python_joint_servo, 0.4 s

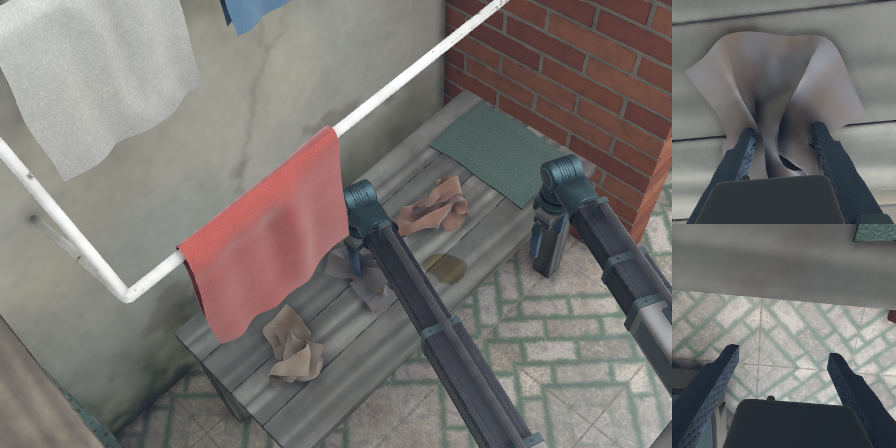R joints 26 74 105 0 -90 -26, 571 -428 503, 1 0 -100, 0 -100 0, 80. L joints -20 216 216 0 -90 19, 832 -114 503, 0 0 -100, -1 -100 0, 50. Torso joints 253. Camera 134 448 1903, 48 -34 -81, -69 -71 -11
right.servo_j([0.459, 0.074, 0.105, 0.001, -1.563, -0.459])
right.gripper.move(0.080)
left.servo_j([-0.349, 0.216, 0.216, -0.004, -1.572, 0.340])
left.gripper.move(0.050)
torso.move(0.253)

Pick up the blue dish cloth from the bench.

left.servo_j([-0.350, 0.215, 0.215, -0.005, -1.569, 0.341])
left.gripper.move(0.030)
